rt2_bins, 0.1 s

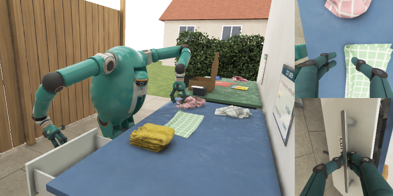R -41 -507 737, 76 0 -65, 65 1 76, 0, tips 0 -3 143, 12 2 146, -12 3 146. L 345 173 904, 1 2 -100, 100 -1 1, 36, tips 0 27 145, 12 -26 147, -12 -26 146. Base. Camera 761 -1164 1290, -43 87 -26, 89 45 4

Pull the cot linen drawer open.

0 122 127 127 128 128 128 255 128 128 128 128 128 128 128 128 128 128 128 128 128 128 128 181 128 128 128 128 128 128 128 128 128 128 128 128
